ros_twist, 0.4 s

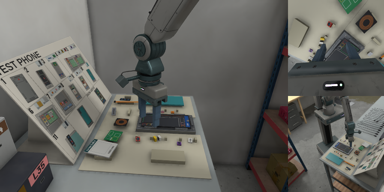R 594 -94 56, 0 0 -100, 87 -49 0, 57. Camera 391 393 390, 37 -82 -44, -91 -41 -1

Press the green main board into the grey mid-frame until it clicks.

twist: {linear: {x: 0.121, y: 0.106, z: -0.010}, angular: {x: -0.01, y: 0.00, z: 0.71}}
gripper: {position: 0.057}
